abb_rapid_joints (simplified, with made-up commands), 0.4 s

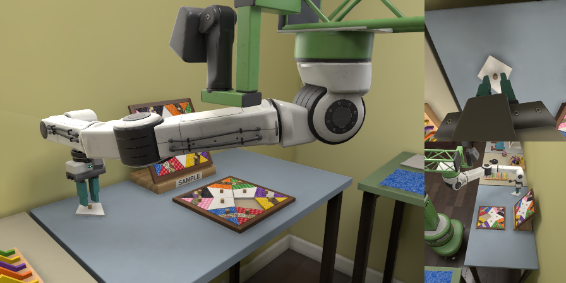R joints -53 81 87 52 -81 -87 -6, 912 243 878, 0 0 -100, 11 -99 0, 25. Torso joints 378. Base. Camera 41 627 1290, 67 -69 -26, -72 -70 0
MoveAbsJ [-52.6,81.3,87.0,52.3,-81.4,-87.0,-6.2], v10, fine, tool0;
g_MoveTo 24.7;
Set_torso [377.6];
Set_base [0.0,0.0,0.0];

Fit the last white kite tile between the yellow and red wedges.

MoveAbsJ [-52.3,80.1,87.2,51.6,-80.5,-85.9,-5.9], v40, fine, tool0;
g_MoveTo 0.0;
Set_base [0.0,-0.1,0.0];
